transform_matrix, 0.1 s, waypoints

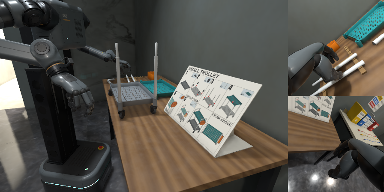R 396 -448 174, -1 0 -100, 97 -26 -1, 50, tips 17 13 123, 27 80 125, 6 80 125, -13 40 66. L 271 545 107, 22 10 -97, -91 -33 -24, 36, tips 16 -20 123, 26 -73 125, 6 -73 124, -13 -40 66. Base. Camera 707 -908 413, -17 92 -35, 98 18 0
right matrix: 0.260 0.965 -0.010 0.396 0.965 -0.260 -0.001 -0.448 -0.003 -0.009 -1.000 0.174; gripper: 0.050; thumb: 0.017 0.013 0.123; index: 0.027 0.080 0.125; middle: 0.006 0.080 0.125; ring: -0.013 0.040 0.066
left matrix: 0.345 -0.913 0.218 0.271 -0.938 -0.332 0.095 0.545 -0.015 -0.237 -0.971 0.107; gripper: 0.036; thumb: 0.016 -0.020 0.123; index: 0.026 -0.073 0.125; middle: 0.006 -0.073 0.124; ring: -0.013 -0.040 0.066
base: 0.000 0.000 0.000

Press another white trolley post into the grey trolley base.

right matrix: 0.261 0.965 -0.010 0.396 0.965 -0.261 0.000 -0.449 -0.003 -0.010 -1.000 0.174; thumb: 0.016 0.013 0.123; index: 0.026 0.080 0.125; ring: -0.013 0.041 0.066
left matrix: 0.344 -0.914 0.215 0.272 -0.939 -0.330 0.099 0.544 -0.020 -0.236 -0.971 0.107; gripper: 0.037
